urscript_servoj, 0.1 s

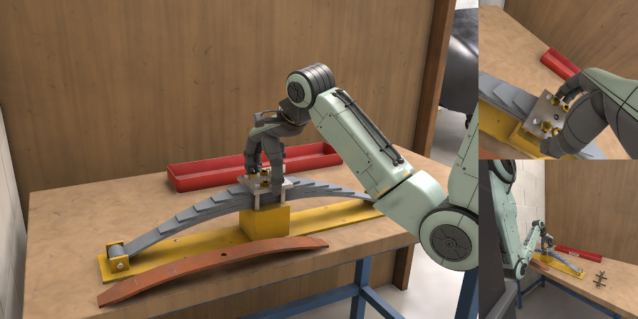R joints 8 2 127 -13 -93 18, 536 -97 141, 2 0 -100, 86 -52 2, 82, tips 19 5 149, 30 106 150, 8 106 150, -13 52 68. Torso joints 735. Base. Camera 85 653 516, 53 -77 -35, -82 -57 0
servoj([0.1452, 0.0315, 2.2194, -0.2353, -1.6220, 0.3113])
rq_move(73)
set_thumb([0.019, 0.005, 0.149])
set_index([0.030, 0.106, 0.150])
set_middle([0.008, 0.106, 0.150])
set_ring([-0.013, 0.052, 0.068])
set_torso([0.735])
set_base([0.000, 0.000, 0.0000])

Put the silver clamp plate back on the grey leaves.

servoj([0.1466, 0.0368, 2.2228, -0.2337, -1.6331, 0.3075])
rq_move(106)
set_thumb([0.020, 0.033, 0.147])
set_index([0.030, 0.094, 0.150])
set_middle([0.008, 0.094, 0.148])
set_ring([-0.013, 0.051, 0.068])
set_base([0.000, 0.000, 0.0001])
